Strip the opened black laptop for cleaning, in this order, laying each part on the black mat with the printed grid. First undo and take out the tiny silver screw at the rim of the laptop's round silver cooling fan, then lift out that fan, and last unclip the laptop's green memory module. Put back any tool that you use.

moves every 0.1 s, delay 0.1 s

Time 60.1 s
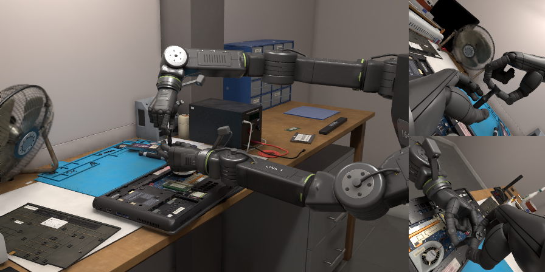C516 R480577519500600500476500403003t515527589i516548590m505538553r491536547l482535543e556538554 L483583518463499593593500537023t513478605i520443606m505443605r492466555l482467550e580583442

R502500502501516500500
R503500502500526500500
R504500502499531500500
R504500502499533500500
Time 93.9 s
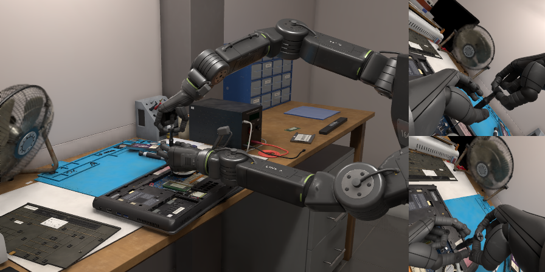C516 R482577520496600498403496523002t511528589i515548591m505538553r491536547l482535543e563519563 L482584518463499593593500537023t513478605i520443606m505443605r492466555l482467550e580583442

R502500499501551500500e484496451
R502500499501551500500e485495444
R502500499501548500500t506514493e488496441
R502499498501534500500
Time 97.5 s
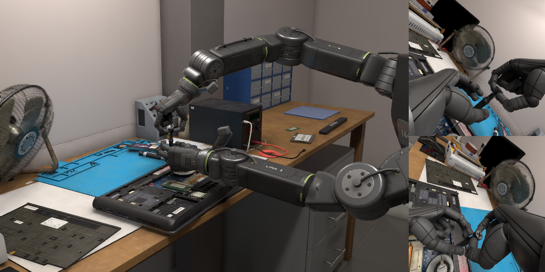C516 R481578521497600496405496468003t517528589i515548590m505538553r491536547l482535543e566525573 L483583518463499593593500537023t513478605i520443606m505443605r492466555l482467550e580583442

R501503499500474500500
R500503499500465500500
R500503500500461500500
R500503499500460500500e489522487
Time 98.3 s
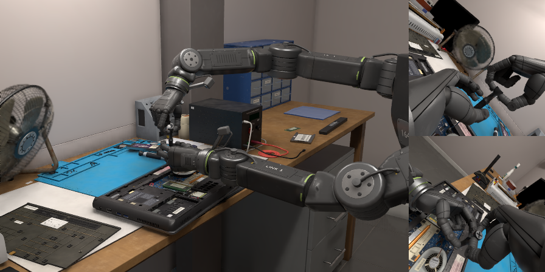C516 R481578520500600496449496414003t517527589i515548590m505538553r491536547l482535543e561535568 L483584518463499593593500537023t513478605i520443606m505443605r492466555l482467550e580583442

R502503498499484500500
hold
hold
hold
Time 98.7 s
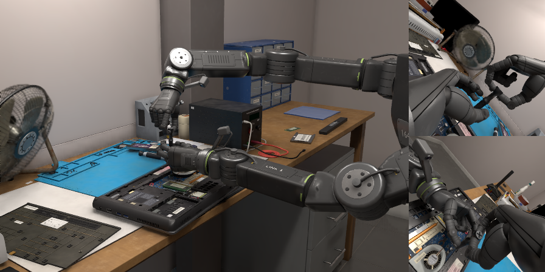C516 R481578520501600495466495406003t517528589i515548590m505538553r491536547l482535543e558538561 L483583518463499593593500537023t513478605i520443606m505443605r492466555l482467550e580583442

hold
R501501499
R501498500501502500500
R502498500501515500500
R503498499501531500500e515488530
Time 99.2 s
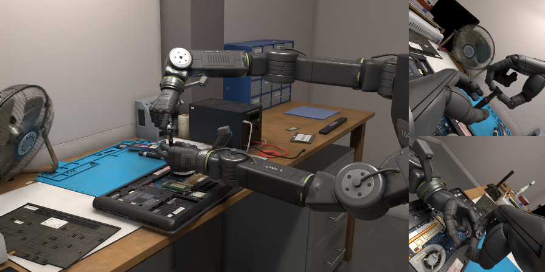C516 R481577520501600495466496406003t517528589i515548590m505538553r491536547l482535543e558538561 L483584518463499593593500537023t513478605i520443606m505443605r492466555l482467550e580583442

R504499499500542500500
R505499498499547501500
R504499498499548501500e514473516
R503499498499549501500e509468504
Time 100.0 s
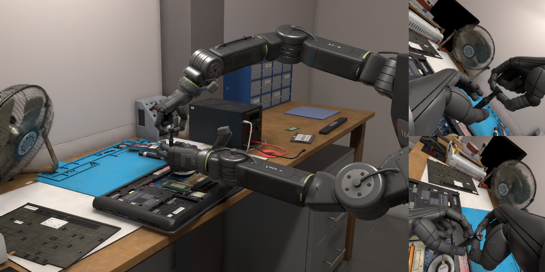C516 R482577520497600497402497481002t512528589i515548591m505538553r491536547l482535543e566521570 L483584518463499593593500537023t513478605i520443606m505443605r492466555l482467550e581583442

R501499500500550501500
R501499499500550500500
R501499499500550500500e484494457
R501499499501551500500
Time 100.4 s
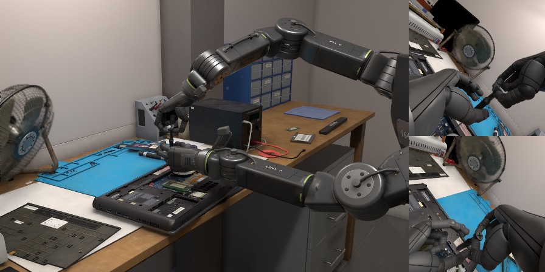C516 R482577520495600498407496536002t513528589i515548591m505538553r491536547l482535543e562519560 L482584518463499593593500537023t513478605i520443606m505443605r492466555l482467550e580583442

R502499499501551500500e485496445
R503500498501548499500e487497441
R503500498501534500500
R502501498501519500500
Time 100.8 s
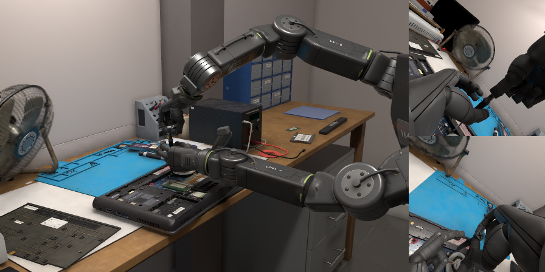C516 R482578521495600501436496576002t513528589i515548591m505538553r491536547l482535543e559517548 L482584518463499593593500537023t513478605i520443606m505443605r492466555l482467550e580583442

R502503498
R502503499
R502503499t504513494
hold
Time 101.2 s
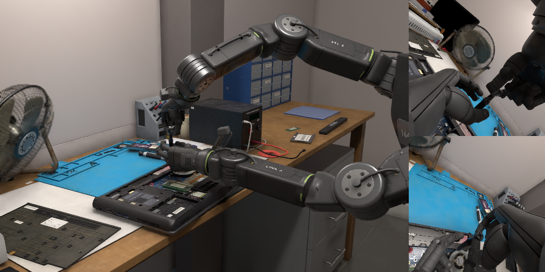C516 R482578520495600502449496586002t513528589i515548590m505538553r491536547l482535543e558517541 L483583518463499593593500537023t513478605i520443606m505443605r492466555l482467550e581583442

hold
R501503499500487499500e504496509
R502503499500475499500
R502502500500465499500
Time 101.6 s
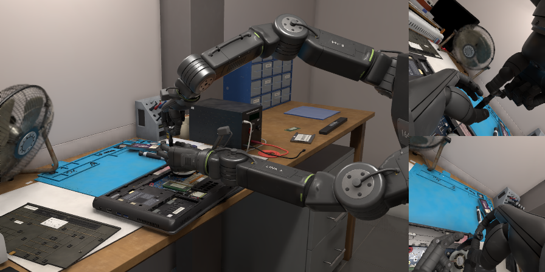C516 R482578520495600502447495585002t514528589i515548590m505538553r491536547l482535543e558517542 L483584518463499593593500537023t513478605i520443606m505443605r492466555l482467550e581583442

R503503500499461499500
R502503500499460499500e509510545
R502502500499460500500
R501502501500460500500
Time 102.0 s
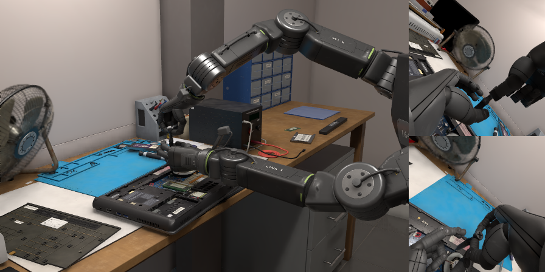C516 R482578520495600500417496556003t515528589i515548590m505538553r491536547l482535543e561515553 L483583518463499593593500537023t513478605i520443606m505443605r492466555l482467550e580583442

R500502501500460500500
R500502500500460500500
R500502500499462500500
R500502500499472500500
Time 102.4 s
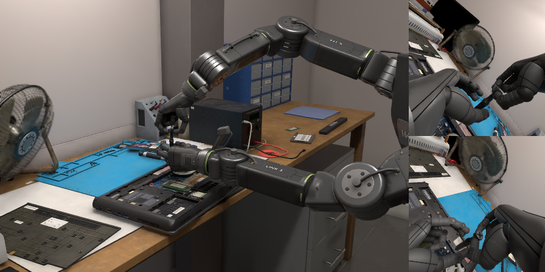C516 R482578521496600499401496515003t515528589i515548590m505538553r491536547l482535543e564519566 L483584518463499593593500537023t513478605i520443606m505443605r492466555l482467550e580583442

hold
hold
hold
hold
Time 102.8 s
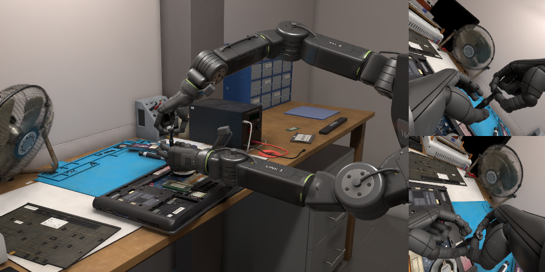C516 R482578521496600497401496491003t515528589i515548590m505538553r491536547l482535543e566521570 L483584518463499593593500537023t513478605i520443606m505443605r492466555l482467550e580583442

hold
R501499499
R501496499
R501495499
R501494499500501500500
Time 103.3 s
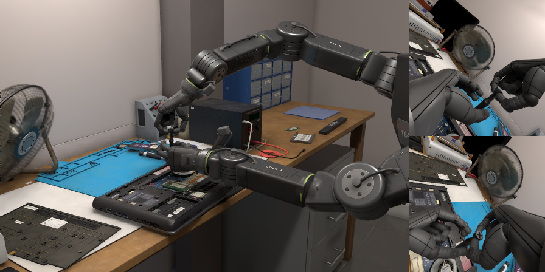C516 R482578521496600497401496490003t515528589i515548590m505538553r491536547l482535543e566521570 L483584518463499593593500537023t513478605i520443606m505443605r492466555l482467550e580583442

R502494499500507500500
R502495499500514500500
R502497499500519501500
R501499499500521501500
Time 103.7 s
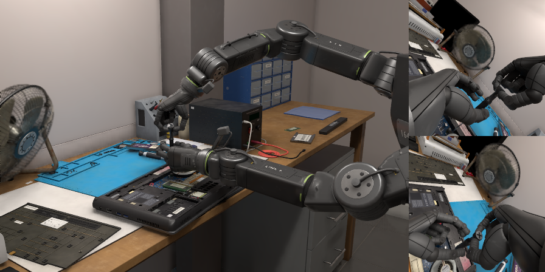C516 R482576521496600497400496500003t515528589i515548591m505538553r491536547l482535543e565520569 L482584518463499593593500537023t513478605i520443606m505443605r492466555l482467550e580583442

R501499499500521500500
R501499499500522500500
R501499500500522500500e493494481
R501499500500522500500
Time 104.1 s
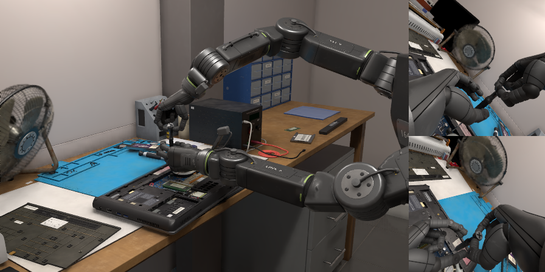C516 R482576521495600497402496521003t515528589i515548591m505538553r491536547l482535543e564519566 L482584518463499593593500537023t513478605i520443606m505443605r492466555l482467550e580583442

R501499499500522500500
R502499499500522501500
R502499499500522501500
R502499499500521501500
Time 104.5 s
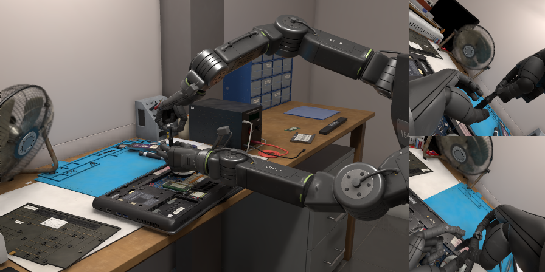C516 R482576521495600498411496545003t515528589i515548591m505538553r491536547l482535543e562517560 L482584518463499593593500537023t513478605i520443606m505443605r492466555l482467550e580583442

R502499500500522500500
R502499500500522500500
R502499500500522500500e492501476
R502499499501522500500
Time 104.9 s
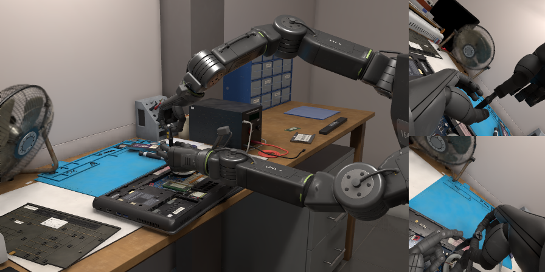C516 R482576521494600499425496566003t515528589i515548591m505538553r491536547l482535543e560518554 L482584518463499593593500537023t513478605i520443606m505443605r492466555l482467550e580583442

R502499499501521500500e494499472
R502499499500520500500e495497470
R501499500500515501500
hold
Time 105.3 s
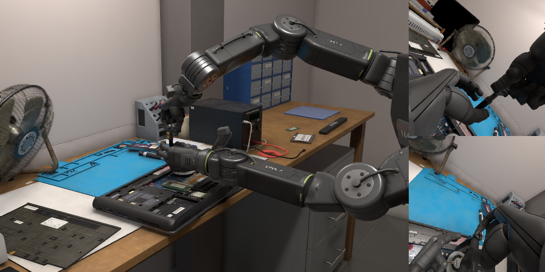C516 R482576521494600501443496582003t515528589i515548591m505538553r491536547l482535543e559517546 L482584518463499593593500537023t513478605i520443606m505443605r492466555l482467550e580583442

hold
hold
hold
R502500498
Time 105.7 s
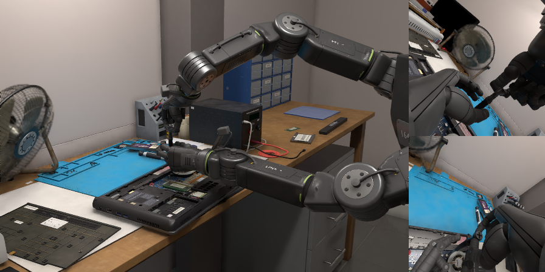C516 R482576521493600501450496586003t515528589i515548591m505538553r491536547l482535543e558516543 L482584518463499593593500537023t513478605i520443606m505443605r492466555l482467550e580583442

hold
hold
R501500499
R501501499
R501501499
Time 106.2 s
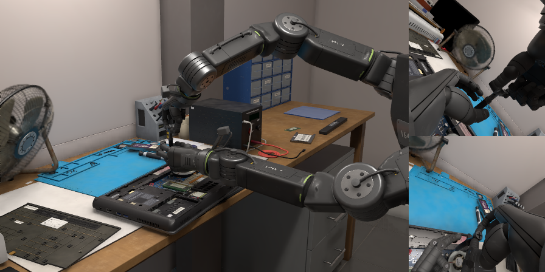C516 R482577521494600501450496586003t515528589i515548591m505538553r491536547l482535543e558516543 L482584518463499593593500537023t513478605i520443606m505443605r492466555l482467550e580583442

R501501499
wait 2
R502499499
R502498499
hold
R501498499
hold
R501499499
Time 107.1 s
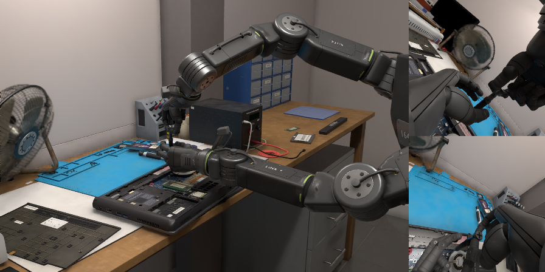C516 R482577521494600501450496586003t515528589i515548591m505538553r491536547l482535543e558516543 L482584518463499593593500537023t513478605i520443606m505443605r492466555l482467550e580583442

R501500499
R501501499
hold
hold
hold
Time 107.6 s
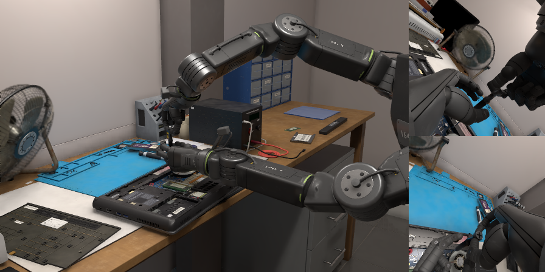C516 R482577521493600501450496586003t515528589i515548591m505538553r491536547l482535543e558517543 L482584518463499593593500537023t513478605i520443606m505443605r492466555l482467550e580583442

R502501499
R501502499
R501504498501500499500
R501504498501500498500
R501504497
R501504498
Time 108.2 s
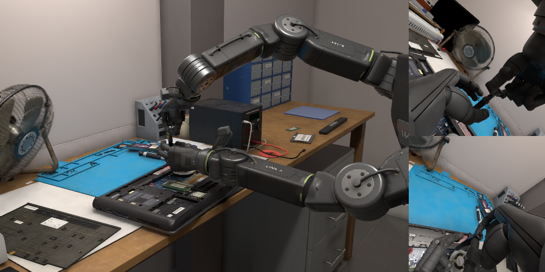C516 R482578520495600502450496586003t515528589i515548590m505538553r491536547l482535543e558517542 L483583518463499593593500537023t513478605i520443606m505443605r492466555l482467550e580583442

hold
Rt502514494i502488495
hold
hold
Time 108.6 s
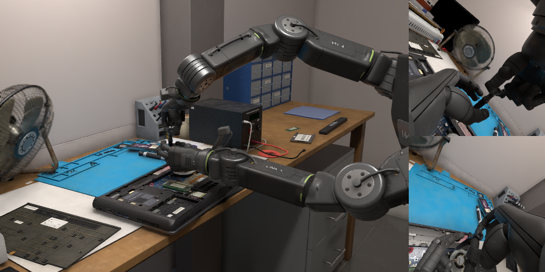C516 R482578520495600502450496586002t515528588i516548590m505538553r491536547l482535543e558518541 L483583518463499593593500537023t513478605i520443606m505443605r492466555l482467550e580583442

R501504500500487499500e503496509
R501504500500474499500t502513494i501487493e506492522
R502504501500464499500e509491532
R503504501500461499500e510499540
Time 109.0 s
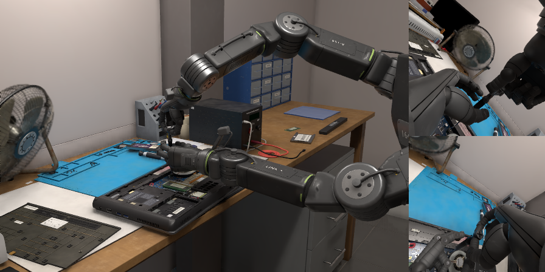C516 R482578520495600501436496577002t516528588i516548591m505538553r491536547l482535543e559516544 L483583518463499593593500537023t513478605i520443606m505443605r492466555l482467550e580583442

R502504500500460500500e509510544
R501503500500460500500e509518545
R501503501500460500500
R500503501500462500500
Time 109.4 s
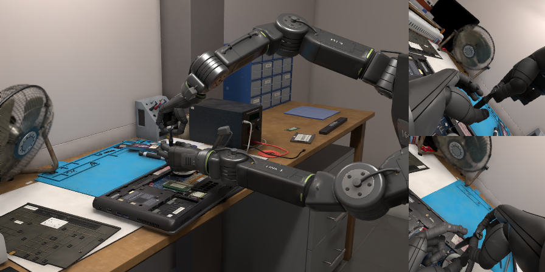C516 R482578520495600499409496542002t517528588i515548590m505538553r491536547l482535543e562517558 L483583518463499593593500537023t513478605i520443606m505443605r492466555l482467550e580583442

R500503501500472500500
hold
hold
hold
